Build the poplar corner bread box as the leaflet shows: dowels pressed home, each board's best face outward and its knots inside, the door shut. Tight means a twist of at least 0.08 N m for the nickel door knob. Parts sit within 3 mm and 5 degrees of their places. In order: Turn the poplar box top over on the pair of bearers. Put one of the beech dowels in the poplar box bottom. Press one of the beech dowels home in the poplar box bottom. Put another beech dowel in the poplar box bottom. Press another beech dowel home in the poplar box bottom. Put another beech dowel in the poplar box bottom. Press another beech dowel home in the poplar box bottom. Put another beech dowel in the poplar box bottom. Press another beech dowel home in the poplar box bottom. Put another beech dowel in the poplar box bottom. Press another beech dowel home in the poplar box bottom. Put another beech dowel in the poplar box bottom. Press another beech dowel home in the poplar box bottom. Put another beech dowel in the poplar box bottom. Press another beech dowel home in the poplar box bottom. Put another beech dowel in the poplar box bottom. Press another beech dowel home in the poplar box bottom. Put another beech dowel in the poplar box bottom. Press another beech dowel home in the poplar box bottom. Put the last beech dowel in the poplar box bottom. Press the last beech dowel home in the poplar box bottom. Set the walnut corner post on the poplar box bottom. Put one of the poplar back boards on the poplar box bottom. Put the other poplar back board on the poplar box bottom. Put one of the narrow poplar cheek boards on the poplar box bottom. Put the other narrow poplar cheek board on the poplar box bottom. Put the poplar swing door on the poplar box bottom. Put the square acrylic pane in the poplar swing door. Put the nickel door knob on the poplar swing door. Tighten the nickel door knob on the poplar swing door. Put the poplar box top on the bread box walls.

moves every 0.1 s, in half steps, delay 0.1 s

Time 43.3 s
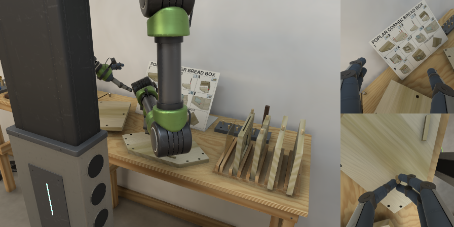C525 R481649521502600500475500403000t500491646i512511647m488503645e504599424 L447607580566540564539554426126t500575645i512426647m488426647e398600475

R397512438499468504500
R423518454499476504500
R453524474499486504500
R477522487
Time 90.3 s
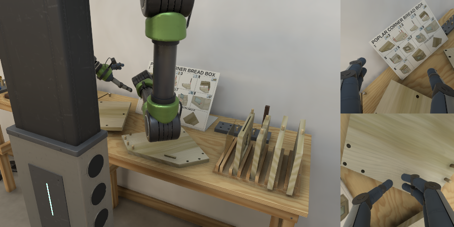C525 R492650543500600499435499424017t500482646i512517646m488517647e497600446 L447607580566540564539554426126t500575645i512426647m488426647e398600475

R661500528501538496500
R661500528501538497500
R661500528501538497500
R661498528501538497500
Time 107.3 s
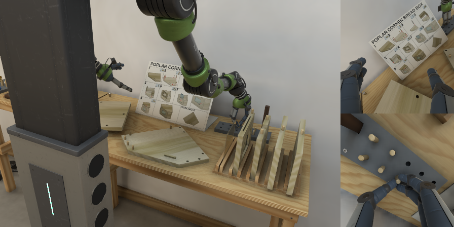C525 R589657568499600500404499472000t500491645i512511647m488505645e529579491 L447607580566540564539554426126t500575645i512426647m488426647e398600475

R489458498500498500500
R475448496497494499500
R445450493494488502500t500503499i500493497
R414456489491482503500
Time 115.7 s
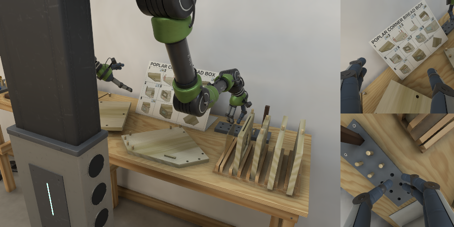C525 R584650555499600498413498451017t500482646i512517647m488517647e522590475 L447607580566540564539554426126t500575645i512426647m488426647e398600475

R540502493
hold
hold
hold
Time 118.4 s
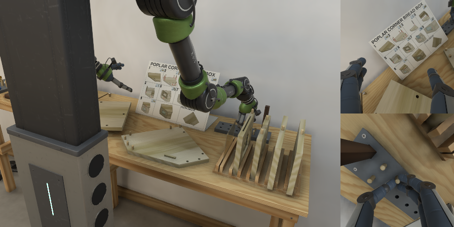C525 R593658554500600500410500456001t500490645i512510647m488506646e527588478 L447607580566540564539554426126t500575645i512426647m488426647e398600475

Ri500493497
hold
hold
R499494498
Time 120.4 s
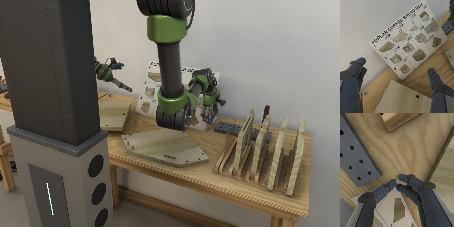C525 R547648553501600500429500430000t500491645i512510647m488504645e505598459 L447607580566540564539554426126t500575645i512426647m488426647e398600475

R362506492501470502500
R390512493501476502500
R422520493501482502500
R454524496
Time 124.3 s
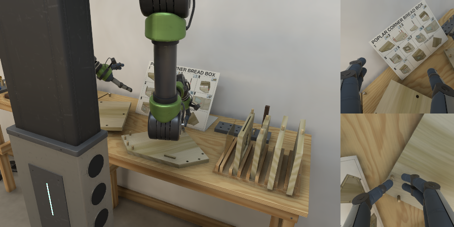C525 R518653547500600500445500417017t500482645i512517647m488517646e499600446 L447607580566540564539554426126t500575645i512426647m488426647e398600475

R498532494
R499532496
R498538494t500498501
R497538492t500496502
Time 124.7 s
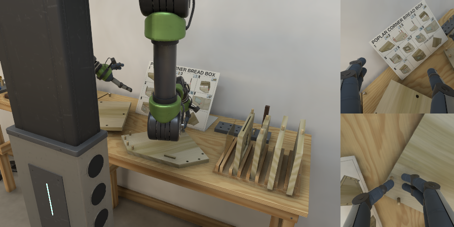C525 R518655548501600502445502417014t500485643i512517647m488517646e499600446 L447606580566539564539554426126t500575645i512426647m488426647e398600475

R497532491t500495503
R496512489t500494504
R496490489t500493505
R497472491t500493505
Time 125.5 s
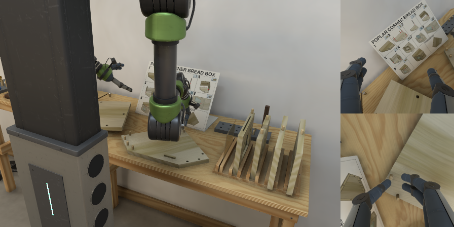C525 R518650547500600500445500417021t500478648i512517647m488517646e499601446 L447607581566540564539554426126t500575645i512426647m488426647e398600475

hold
hold
hold
R516500503500504500500
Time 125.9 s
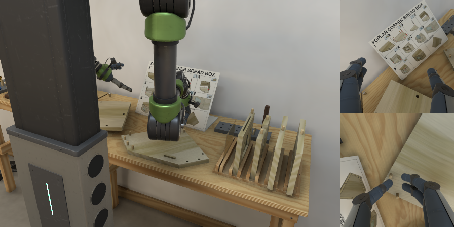C525 R518649547500600500445500417018t500482646i512517647m488517646e499600446 L447607580566540564539554426126t500575645i512426647m488426647e398600475

R537498509497510499500
R576498519496520499500
R609498529494530500500
R637500536493538498500
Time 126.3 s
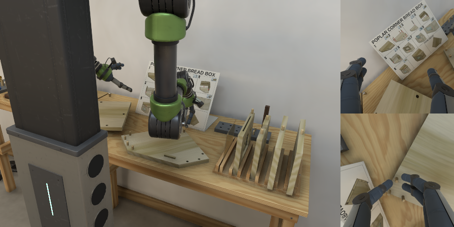C525 R524649548500600499440499420018t500482646i512517647m488517646e500600449 L447607580566539564539554426126t500575645i512426647m488426647e398600475

R653498539491540499500
R660498541491542499500
R661496541491542499500
R663496538493542498500
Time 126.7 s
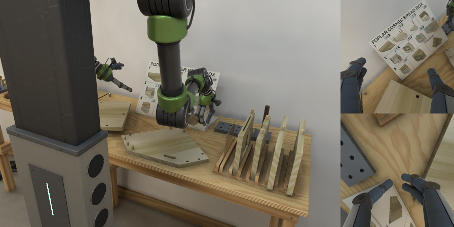C525 R548649555499600494424495435018t500482646i512517647m488517646e506597463 L447607580566540564539554426126t500575645i512426647m488426647e398600475

R662494536497542499500
R663496532501540497500
R661498526505538496500
R652502520509536495500
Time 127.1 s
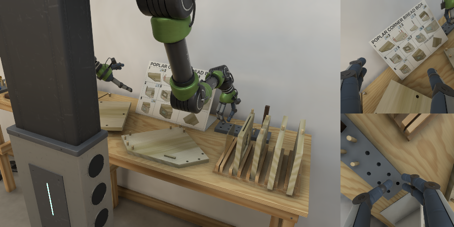C525 R573649561497600492411494454018t500482646i512517647m488517646e518590478 L447607580566540564539554426126t500575645i512426647m488426647e398600475

R635506514511532494500
R604506507513524494500
R573506503511516494500
R540502499
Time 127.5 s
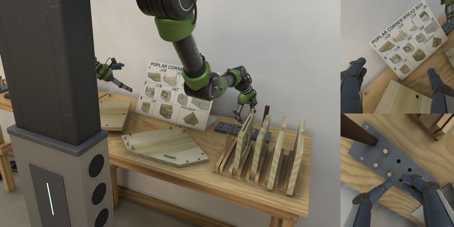C525 R594650563499600498405498469018t500482646i512517647m488517646e530581487 L447607580566540564539554426126t500575645i512426647m488426647e398600475

R518500498504504499500
hold
hold
hold
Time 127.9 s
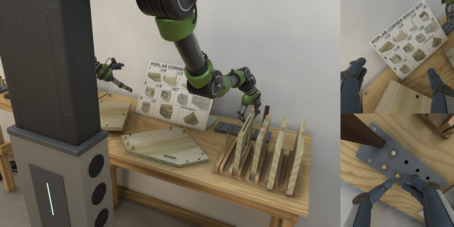C525 R598651563500600500404500472018t500482646i512517647m488517646e532580488 L447607580566540564539554426126t500575645i512426647m488426647e398600475

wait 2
R497502499
R497510499
R497522499
R499530498
R499532498
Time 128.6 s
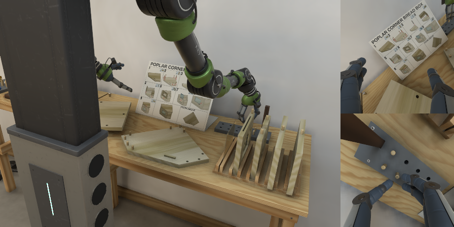C525 R598652563500600500404500472018t500482646i512517647m488517646e533579488 L447607580566540564539554426126t500575645i512426647m488426647e398600475

R499528498
R497518497
hold
R497502499
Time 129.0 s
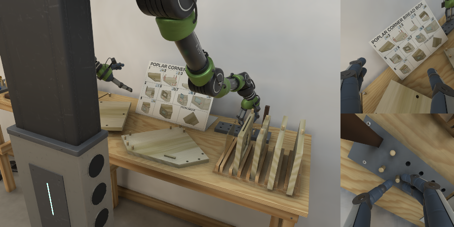C525 R598657563499600500404500472018t500482646i512517647m488517646e533578490 L447607580566540564539554426126t500575645i512426647m488426647e398600475

Rt500505500i500495500m500496501
Rt500506500i500494500
Rt500506500i500494500m500495500
Rt500506500i500494500m500493500
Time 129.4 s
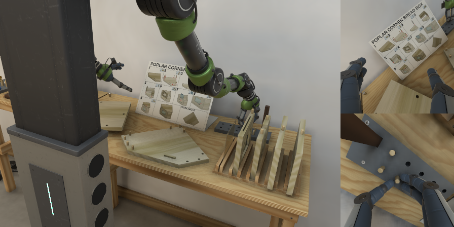C525 R598658563500600500404500472011t500485646i512514647m488515647e533578490 L447607580566540564539554426126t500575645i512426647m488426647e398600475

Rt500506500i500494500m500494500
Rt500501500i500499500m500494500
Rt500503499i500497499m500498499
Rt500506497i500494497m500497498
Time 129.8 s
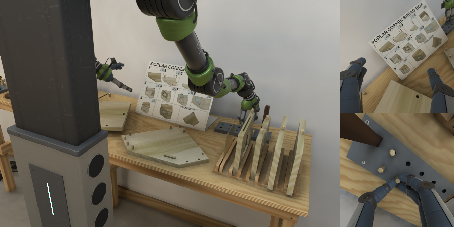C525 R598658563500600500404500472002t500490647i512511648m488508647e533578490 L447607580566540564539554426126t500575645i512426647m488426647e398600475

Rt500507497i500493497m500497498
Rt500507497i500492497
Rt500506498
Rt500505498
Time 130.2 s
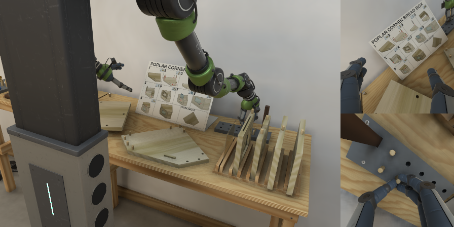C525 R598658563500600500404500472000t500491645i512511647m488505645e533578490 L447607580566540564539554426126t500575645i512426647m488426647e398600475

hold
hold
R499494498
R499488498
R499478498
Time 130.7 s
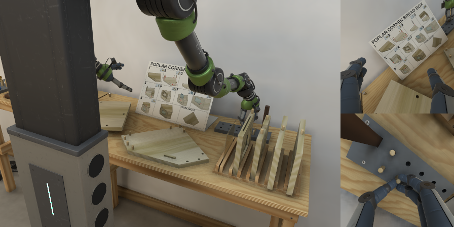C525 R598657563500600500404500472000t500492645i512511648m488504645e533578490 L447607580566540564539554426126t500575645i512426647m488426647e398600475

R496468495
R488456489499502498500
R473448477497506499500
R445452455493514498500
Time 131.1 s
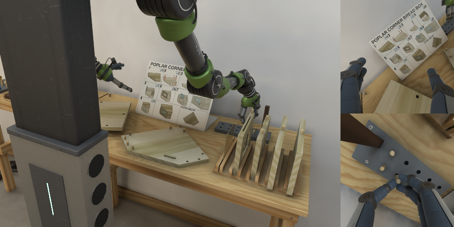C525 R597653563500600500404500472000t500492645i512511648m488504645e532580488 L447607580566540564539554426126t500575645i512426647m488426647e398600475

R418462431491522499500
R394474411489528498500
R382484400489532498500
R378492393491534497500
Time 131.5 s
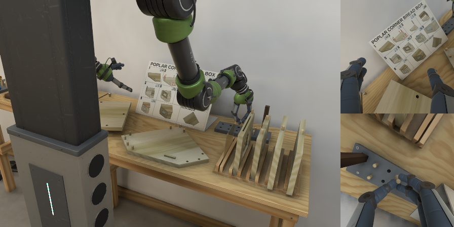C525 R582647551501600495401500485000t500492645i512511648m488504645e520590476 L447607580566540564539554426126t500575645i512426647m488426647e398600475

R376498390493534498500
R379504385497532499500
R381506380502530499500
R386508376504528501500
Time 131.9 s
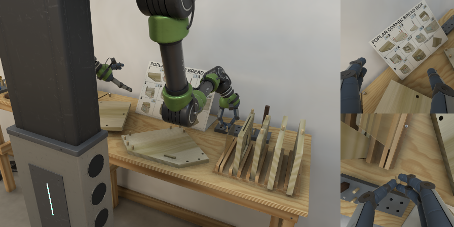C525 R566647536501600493400502501000t500492645i512511648m488504645e511596465 L447607580566540564539554426126t500575645i512426647m488426647e398600475

R390508373507528502500
R394510373509526501500
R400512379509524501500
R420518400507520502500
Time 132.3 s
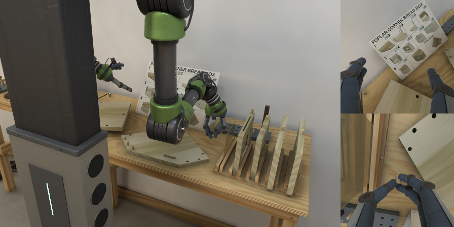C525 R548648517501600497401501515000t500492645i512511648m488504645e500600444 L447607580566540564539554426126t500575645i512426647m488426647e398600475

R441522425505514503500
R466524455503508501500
R482524477
hold
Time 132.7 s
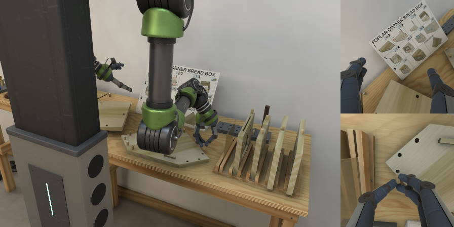C525 R539651506500600500403500523000t500492645i512511648m488504645e495600429 L447607580566539564539554426126t500575645i512426647m488426647e398600475

R497510497
hold
hold
hold
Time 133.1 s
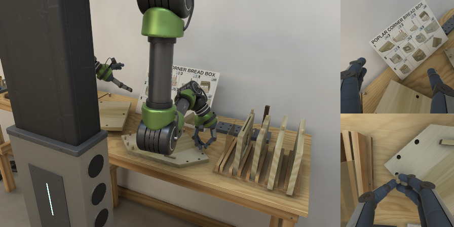C525 R538653505500600500403500523000t500492645i512511648m488504645e494600427 L447607580566540564539554426126t500575645i512426647m488426647e398600475

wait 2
R499500498
R499502496
R498508494
R498512494
R498516494
R499520496
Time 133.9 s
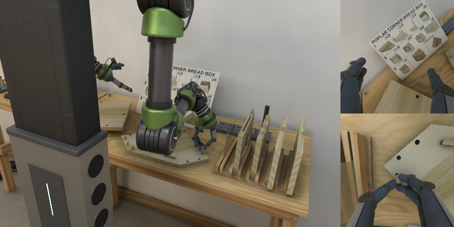C525 R538654505500600500403500523000t500492645i512511648m488504645e494600427 L447607580566540564539554426126t500575645i512426647m488426647e398600475

R499520498t500504499i500491496
R501516497t500503499i500493497
R501510497t500501500i500498499
Rt500500499i500501500m500501500
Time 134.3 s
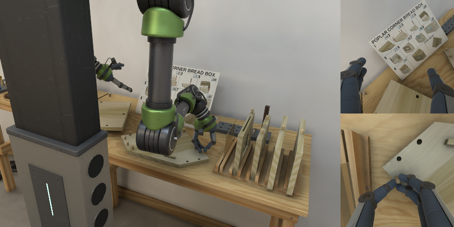C525 R538657505500600500403500523000t500491646i512510647m488504645e494600427 L447607580566540564539554426126t500575645i512426647m488426647e398600475

Rt500498499i500503500m500503500
Rt500497499i500504500m500504500
Rt500496500i500504500m500505500
Rt500493501i500505500m500509501
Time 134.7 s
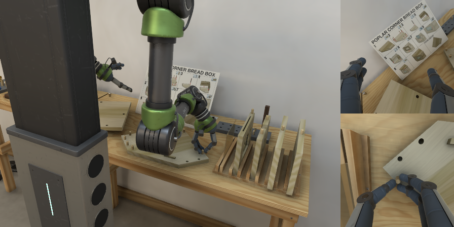C525 R539658505500600500403500523005t500488645i512514647m488507645e494600427 L447607580566540564539554426126t500575645i512426647m488426647e398600475

Rt500494500m500508501
Rt500496500i500502499m500507501
Ri500500499
R497496499
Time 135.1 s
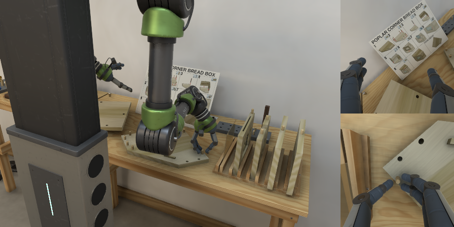C525 R539658505500600500403500523017t500482645i512517647m488516646e494600427 L447607580566540564539554426126t500575645i512426647m488426647e398600475

R497484499
R497470499
R495464497
R489468498
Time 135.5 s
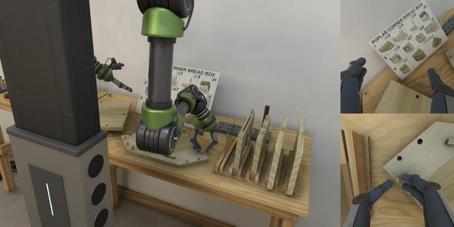C525 R538656505500600500403500523017t500482645i512517646m488517646e494600427 L447607580566540564539554426126t500575645i512426647m488426647e398600475

R478480499
R473492496
R476504498
R482516498
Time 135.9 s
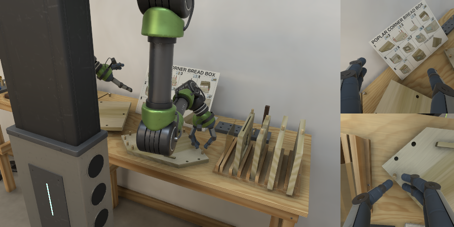C525 R536652505500600500403500523017t500482645i512517646m488517646e495600426 L447607580566540564539554426126t500575645i512426647m488426647e398600475

R491526497
R495532497
R497532499
R497536497
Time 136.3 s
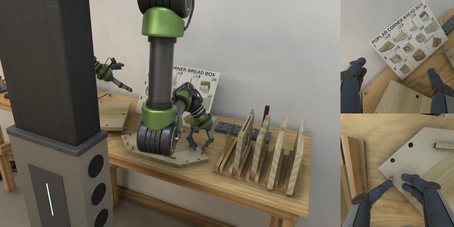C525 R534655505501600500403501523018t500482645i512517646m488517646e495599425 L447607580566540564539554426126t500575645i512426647m488426647e398600475

R495536497
R495530497
R495510497t500499503
R495488497
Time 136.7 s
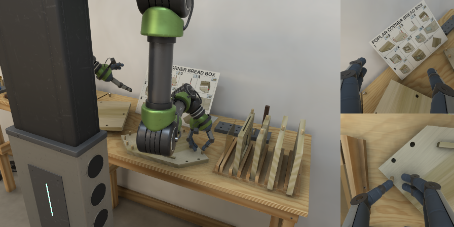C525 R534655505503600501403503523017t500483643i512517646m488517646e495599425 L447606580566539564539554426126t500575645i512426647m488426647e398600475

R495470497t500499503
R497458499t500500502
R499460498
Rt500501499
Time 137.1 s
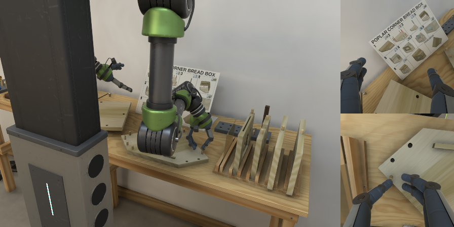C525 R534653505501600500403501523018t500481647i512517646m488517646e495600425 L447607580566540564539554426126t500575645i512426647m488426647e398600475

R499488496
hold
hold
hold
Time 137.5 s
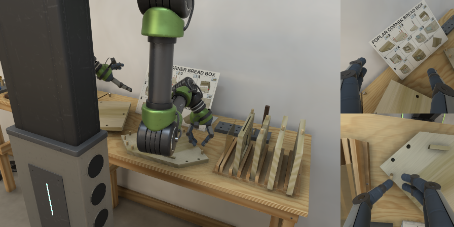C525 R534649505500600500403500523017t500482646i512517646m488517646e495599425 L447607580566540564539554426126t500575645i512426647m488426647e398600475

R510498509498498501500
R523498520497494499500
R548498543493486498500
R572500562491478497500
